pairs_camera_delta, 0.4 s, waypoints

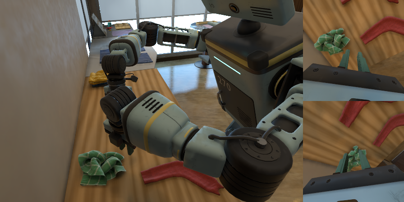R -124 56 773, 7 93 37, 82 15 -54, 32. L -82 155 613, 0 72 70, 84 38 -39, 24. Base. Camera 1445, -4 -84 -55

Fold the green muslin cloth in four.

R: position x=-7 y=+68 z=+8 rotation rx=-8.0 ry=-25.1 rz=-9.6 | L: position x=-18 y=+43 z=+48 rotation rx=+6.4 ry=-19.3 rz=-19.4 | base forward=+0 left=+0 turn_left=+0.0
